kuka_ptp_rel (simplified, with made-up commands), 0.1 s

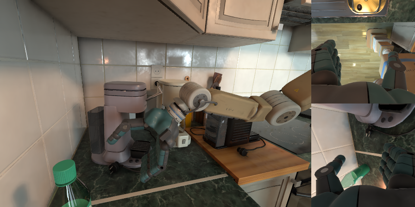R joints 32 28 71 -163 60 15, 755 -436 1026, 69 -15 -70, -69 15 -71, 118, tips 0 -72 181, 43 72 184, 14 72 184, -14 72 184, -43 72 184. L joints 25 142 120 -33 89 -65, 281 338 1435, 0 0 -100, 0 -100 0, 156, tips 0 97 180, 43 -93 183, 14 -93 183, -14 -93 183, -43 -93 183. Torso joints 664. Camera 789 -36 1291, -26 -93 -25, -97 26 2

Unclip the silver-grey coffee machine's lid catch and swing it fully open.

R: PTP_REL {A1 -0.28, A2 0.22, A3 2.83, A4 -0.21, A5 3.08, A6 1.50}
R: GRIP(146.8)
R: SET_thumb({thumb_x 0.0, thumb_y -5.9, thumb_z -0.1})
R: SET_index({index_x 0.0, index_y 3.7, index_z -0.1})
R: SET_middle({middle_x 0.0, middle_y 3.7, middle_z -0.1})
R: SET_ring({ring_x 0.0, ring_y 3.7, ring_z -0.1})
R: SET_little({little_x 0.0, little_y 3.7, little_z -0.1})
